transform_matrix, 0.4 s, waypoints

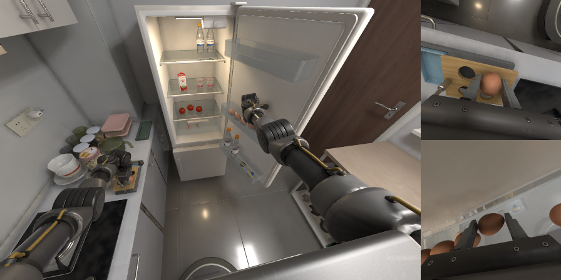R 761 -407 423, 12 -34 -93, -99 -14 -8, 60. L 655 380 218, 1 18 -98, -100 1 -1, 41. Base. Camera 131 -16 975, 70 -14 -70, -19 -98 0
right matrix: 0.105 -0.987 0.121 0.761 -0.930 -0.141 -0.341 -0.407 0.353 -0.076 -0.932 0.423; gripper: 0.060
left matrix: -0.011 -1.000 0.009 0.655 -0.984 0.013 0.177 0.380 -0.177 -0.007 -0.984 0.218; gripper: 0.041
base: 0.000 0.000 0.000

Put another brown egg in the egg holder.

right matrix: 0.105 -0.987 0.121 0.761 -0.930 -0.141 -0.341 -0.407 0.353 -0.077 -0.932 0.424; gripper: 0.054
left matrix: -0.012 -1.000 0.011 0.655 -0.984 0.014 0.178 0.380 -0.178 -0.009 -0.984 0.218; gripper: 0.053
